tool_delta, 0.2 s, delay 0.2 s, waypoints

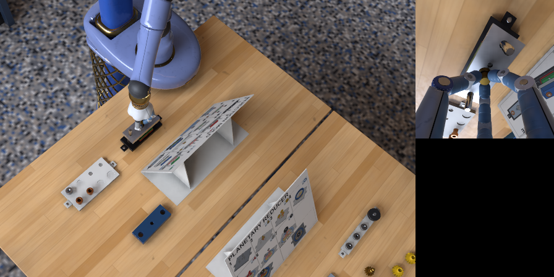R -79 1640 842, 0 100 0, 74 0 -67, 11, tips 0 -14 146, 13 7 146, -11 6 146. Base. Camera 1734, 10 90 43, 99 -11 0

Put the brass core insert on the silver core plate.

R500500509500500500489t500508496i490494494m510495494 B500500500
